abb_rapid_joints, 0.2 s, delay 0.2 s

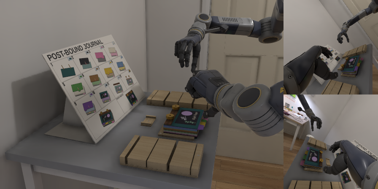R joints 74 58 -89 98 117 -63 -62, 417 -133 173, 0 48 -88, 26 85 46, 62, tips 15 8 124, 23 85 125, 6 85 125, -10 40 66, -21 40 59. L joints 104 79 -133 116 0 36 47, 339 166 165, 39 -59 -71, -39 59 -71, 63, tips 15 -8 125, 23 -85 125, 6 -85 125, -10 -40 66, -21 -39 60. Torso joints 601. Base. Camera 281 813 414, 30 -89 -34, -95 -31 -3
T_ROB_R: MoveAbsJ [74.2,58.2,-88.9,98.3,117.2,-63.4,-62.0], vmax, fine, tool0;
T_ROB_R: g_MoveTo 62.0;
T_ROB_R: Set_thumb [15.1,8.2,124.0];
T_ROB_R: Set_index [23.3,85.3,125.5];
T_ROB_R: Set_middle [6.2,85.2,125.4];
T_ROB_R: Set_ring [-10.2,39.9,65.8];
T_ROB_R: Set_little [-21.2,39.6,58.9];
T_ROB_L: MoveAbsJ [103.6,78.7,-132.8,116.2,-0.2,36.1,46.8], vmax, fine, tool0;
T_ROB_L: g_MoveTo 62.7;
T_ROB_L: Set_thumb [14.6,-7.6,124.5];
T_ROB_L: Set_index [23.5,-85.5,125.5];
T_ROB_L: Set_middle [6.4,-85.2,125.2];
T_ROB_L: Set_ring [-9.8,-40.1,66.3];
T_ROB_L: Set_little [-21.2,-39.3,59.6];
Set_torso [601.1];
Set_base [0.0,0.0,0.0];

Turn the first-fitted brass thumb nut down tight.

Stop;
